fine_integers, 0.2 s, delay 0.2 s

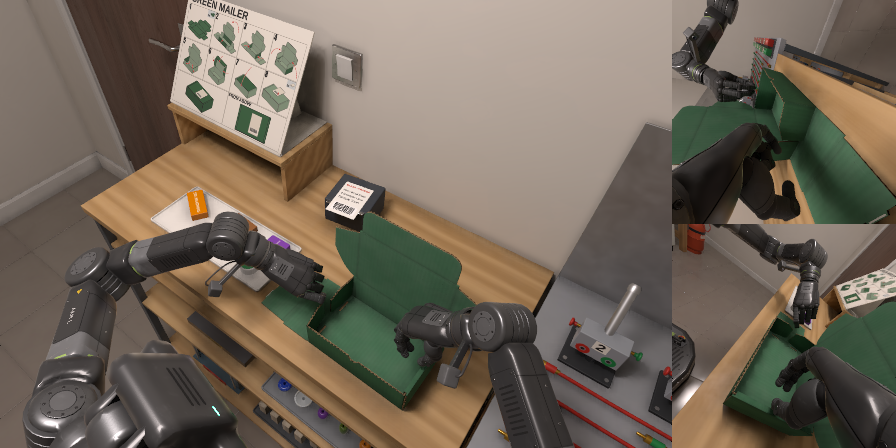R 543 -102 918, -2 2 -100, 4 100 2, 16, tips 15 30 124, 22 61 126, 6 61 124, -10 42 57, -22 41 52. L 558 162 878, 58 -4 -82, 3 100 -2, 26, tips 16 -18 106, 16 -75 107, 6 -43 74, -10 -40 66, -21 -39 60. Base. Camera 142 -248 1686, 53 44 -73, 63 -77 0
54341,-10169,91830,-636,-31215,-349,1560,1512,3020,12383,2181,6085,12568,614,6075,12444,-1048,4210,5673,-2211,4130,5167,55813,16240,87763,278,25252,-412,2574,1602,-1837,10611,1644,-7474,10749,635,-4348,7380,-982,-3999,6589,-2145,-3917,5968,0,0,0

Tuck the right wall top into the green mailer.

54331,-7229,85978,-868,-31432,164,5185,1512,1273,12451,2330,8025,12537,615,8006,12547,-1045,4062,6451,-2097,3900,5896,55686,18614,86154,392,28407,-1257,2554,1625,-1791,10690,1646,-7480,10745,635,-4366,7347,-989,-4004,6604,-2109,-3921,5916,-2,7,1
